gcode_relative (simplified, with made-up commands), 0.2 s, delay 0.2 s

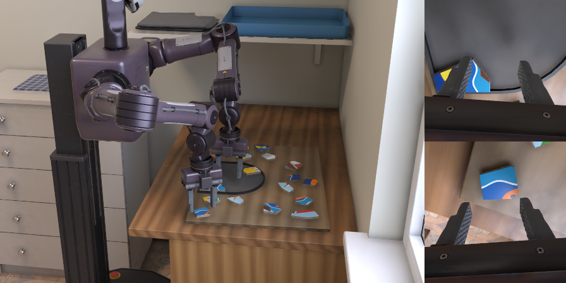R 351 -225 54, 0 0 -100, 89 45 0, 58. L 409 -11 57, 0 0 -100, 100 -8 0, 56. Base. Camera 569 -1665 883, -12 91 -39, 99 13 0

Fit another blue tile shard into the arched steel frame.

T1 G91 G1 X-0.7 Y4.4 Z-1.6
T2 G91 G1 X33.7 Y25.6 Z1.2 A-0.1 B0.3 C-3.7 S55.7
